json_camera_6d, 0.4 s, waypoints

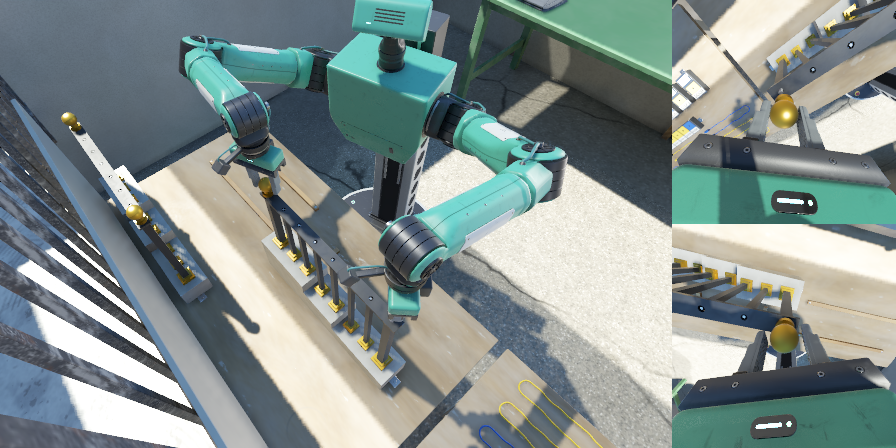R -164 -92 926, 5 56 83, -89 -35 29, 46. L 113 148 721, 4 55 83, 8 -83 55, 35. Base. Camera 1121, -3 -55 -84
{"right": {"position": [-0.164, -0.092, 0.926], "rotation": [-0.455, 0.750, -0.481, -0.889, -0.351, 0.294], "gripper": 0.046}, "left": {"position": [0.113, 0.148, 0.721], "rotation": [-0.997, -0.043, 0.071, 0.075, -0.834, 0.547], "gripper": 0.035}, "base": [0.000, 0.000, 0.000]}

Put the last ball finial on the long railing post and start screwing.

{"right": {"position": [-0.163, -0.093, 0.925], "rotation": [-0.444, 0.753, -0.486, -0.895, -0.341, 0.289], "gripper": 0.046}, "left": {"position": [0.107, 0.153, 0.719], "rotation": [-0.996, -0.045, 0.071, 0.077, -0.832, 0.550], "gripper": 0.000}, "base": [0.000, 0.000, -0.001]}
